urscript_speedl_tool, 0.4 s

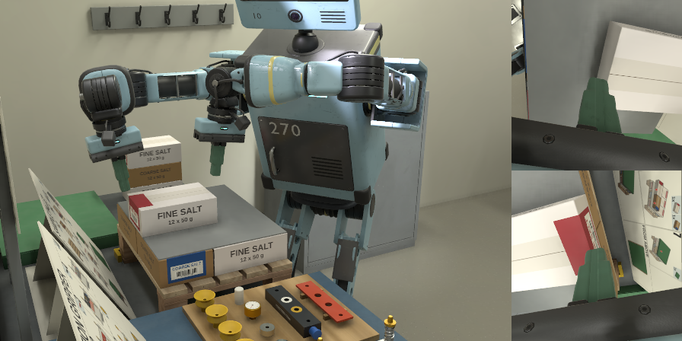R -294 425 1195, 13 99 4, -91 14 -40, 0. L -99 423 1291, -13 99 -6, -90 -14 -41, 0. Base. Camera 1453, 0 31 95, 100 1 0

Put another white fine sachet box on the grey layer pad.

speedl(in_tool([0.009, -0.042, -0.003, 0.00, -0.04, -0.36]), a=5) # right
rq_move(255) # right
speedl(in_tool([-0.071, -0.066, -0.015, 0.00, 0.05, -0.35]), a=5) # left
rq_move(254) # left
set_base([0.000, 0.000, 0.000])
